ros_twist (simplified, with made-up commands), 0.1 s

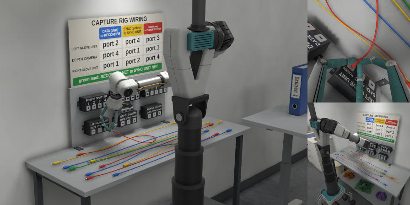R 583 -59 81, 35 -8 -93, -20 97 -16, 4, tips 0 -11 197, 4 6 195, -4 5 196. Base. Camera -1193 1428 843, 68 -69 -26, -71 -70 1

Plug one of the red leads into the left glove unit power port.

twist: {linear: {x: 0.018, y: -0.001, z: 0.000}, angular: {x: 0.00, y: 0.00, z: 0.00}}
gripper: {position: 0.035}
thumb: {thumb_x: 0.000, thumb_y: 0.000, thumb_z: 0.000}
index: {index_x: 0.000, index_y: 0.000, index_z: 0.000}
middle: {middle_x: 0.000, middle_y: 0.000, middle_z: 0.000}
cmd_vel: {linear: {x: 0.000, y: 0.000}, angular: {z: 0.00}}
